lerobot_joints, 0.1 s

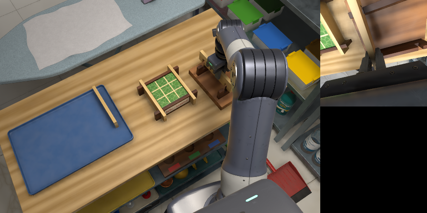R joints 18 39 80 0 62 -34, 521 -151 116, -1 0 -100, 28 -96 -1, 12. Torso joints 511. Base. Camera -1 188 1009, 46 -9 -88, -29 -95 -5
{"j1.pos": 18.3, "j2.pos": 39.1, "j3.pos": 79.7, "j4.pos": 0.1, "j5.pos": 61.8, "j6.pos": -34.3, "grip.pos": 11, "t1.pos": 510.5, "forward.pos": 0.0, "left.pos": 0.0, "turn_left.pos": 0.0}

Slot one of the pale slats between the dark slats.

{"j1.pos": 18.0, "j2.pos": 39.4, "j3.pos": 80.0, "j4.pos": 0.1, "j5.pos": 61.1, "j6.pos": -34.1, "grip.pos": 0, "t1.pos": 510.5, "forward.pos": 0.1, "left.pos": 0.2, "turn_left.pos": 0.0}
